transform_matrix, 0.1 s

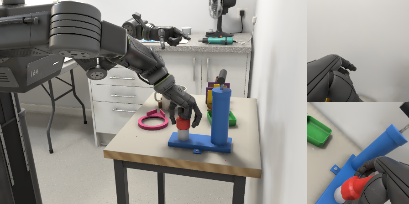R 546 4 919, -1 1 -100, 100 -6 -1, 46, tips 13 10 104, 20 69 105, 5 69 105, -8 33 52, -18 34 46. L 480 262 1105, 55 -71 -43, -83 -51 -22, 61, tips 13 11 103, 13 -89 104, 5 -36 63, -8 -34 56, -18 -33 51. Base. Camera 656 -795 1292, -23 91 -36, 97 23 -3
right matrix: 0.056 0.998 -0.007 0.546 0.998 -0.056 0.009 0.004 0.009 -0.007 -1.000 0.919; gripper: 0.046; thumb: 0.013 0.010 0.104; index: 0.020 0.069 0.105; middle: 0.005 0.069 0.105; ring: -0.008 0.033 0.052; little: -0.018 0.034 0.046
left matrix: 0.062 -0.830 0.555 0.480 -0.482 -0.512 -0.711 0.262 0.874 -0.223 -0.432 1.105; gripper: 0.061; thumb: 0.013 0.011 0.103; index: 0.013 -0.089 0.104; middle: 0.005 -0.036 0.063; ring: -0.008 -0.034 0.056; little: -0.018 -0.033 0.051
base: 0.000 0.000 0.000

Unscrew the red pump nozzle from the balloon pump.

right matrix: 0.598 0.802 -0.002 0.544 0.802 -0.598 0.002 0.004 0.000 -0.003 -1.000 0.919; gripper: 0.045; index: 0.020 0.068 0.105; middle: 0.005 0.068 0.105; ring: -0.008 0.034 0.055; little: -0.017 0.033 0.048
left matrix: 0.060 -0.829 0.555 0.480 -0.482 -0.512 -0.712 0.262 0.874 -0.224 -0.430 1.105; thumb: 0.013 0.010 0.103; index: 0.014 -0.089 0.104; ring: -0.009 -0.033 0.056
